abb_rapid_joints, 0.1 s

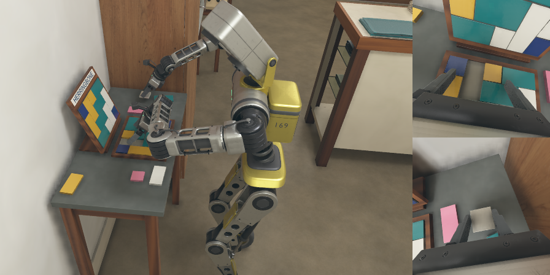R joints 89 73 -111 98 -119 40 44, 526 -408 55, 58 -3 -82, -5 -100 0, 47. L joints 73 0 -94 83 -145 82 90, 508 -82 53, 63 0 -78, 0 -100 0, 109. Torso joints 436. Base. Camera 167 1082 1017, 2 -77 -63, -100 -7 6
T_ROB_R: MoveAbsJ [89.4,72.6,-111.1,97.8,-118.9,39.7,44.1], vmax, fine, tool0;
T_ROB_R: g_MoveTo 47.4;
T_ROB_L: MoveAbsJ [73.2,-0.3,-94.5,83.3,-145.4,82.2,89.9], vmax, fine, tool0;
T_ROB_L: g_MoveTo 109.3;
Set_torso [436.1];
Set_base [0.0,0.0,0.0];

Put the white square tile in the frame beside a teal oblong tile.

T_ROB_R: MoveAbsJ [89.9,72.6,-111.6,106.9,-126.9,44.3,54.9], vmax, fine, tool0;
T_ROB_R: g_MoveTo 42.4;
T_ROB_L: MoveAbsJ [72.8,7.7,-94.9,96.1,-145.5,86.0,92.9], vmax, fine, tool0;
Set_torso [435.0];
